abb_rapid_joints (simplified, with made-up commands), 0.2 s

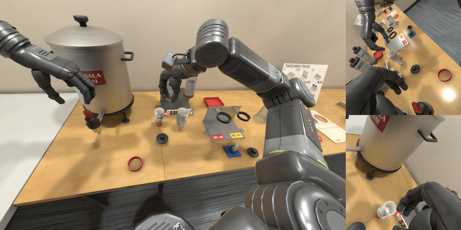R joints 111 65 -70 123 82 -88 49, 456 -239 244, 0 1 -100, 99 16 0, 24, tips 15 27 124, 24 66 126, 6 66 125, -10 40 67, -21 39 59. L joints 109 20 -70 65 121 -95 -55, 531 42 268, 0 0 -100, 33 95 0, 54, tips 15 -12 124, 24 -81 125, 6 -82 125, -10 -41 66, -21 -39 60. Torso joints 174. Head -32 36. Camera 157 -47 497, 58 -42 -70, -51 -85 9
T_ROB_R: MoveAbsJ [111.1,64.6,-69.7,123.4,82.2,-88.4,49.4], v10, fine, tool0;
T_ROB_R: g_MoveTo 23.9;
T_ROB_R: Set_thumb [15.2,27.3,124.0];
T_ROB_R: Set_index [23.7,66.4,125.7];
T_ROB_R: Set_middle [6.0,66.0,125.2];
T_ROB_R: Set_ring [-10.0,40.1,66.5];
T_ROB_R: Set_little [-21.4,38.7,59.4];
T_ROB_L: MoveAbsJ [109.0,20.3,-69.8,64.6,120.7,-95.1,-54.9], v10, fine, tool0;
T_ROB_L: g_MoveTo 53.9;
T_ROB_L: Set_thumb [15.1,-12.3,124.3];
T_ROB_L: Set_index [23.8,-80.8,125.4];
T_ROB_L: Set_middle [5.8,-81.5,125.1];
T_ROB_L: Set_ring [-9.8,-40.7,66.4];
T_ROB_L: Set_little [-20.9,-39.5,59.6];
Set_torso [173.6];
Set_head [-31.5,35.6];

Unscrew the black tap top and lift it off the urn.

T_ROB_R: MoveAbsJ [111.1,64.6,-69.7,123.4,82.2,-88.4,49.5], v10, fine, tool0;
T_ROB_R: g_MoveTo 23.8;
T_ROB_R: Set_thumb [15.2,27.2,124.0];
T_ROB_R: Set_index [23.7,66.5,125.2];
T_ROB_R: Set_middle [6.0,66.0,125.1];
T_ROB_R: Set_ring [-10.1,40.4,65.9];
T_ROB_R: Set_little [-21.2,38.6,59.3];
T_ROB_L: MoveAbsJ [107.7,16.8,-69.6,60.4,120.5,-98.0,-61.9], v100, fine, tool0;
T_ROB_L: g_MoveTo 54.1;
T_ROB_L: Set_thumb [15.3,-11.7,124.4];
T_ROB_L: Set_index [23.9,-81.0,125.4];
T_ROB_L: Set_middle [5.8,-81.4,124.8];
T_ROB_L: Set_ring [-9.8,-40.7,66.5];
T_ROB_L: Set_little [-20.6,-39.5,59.2];
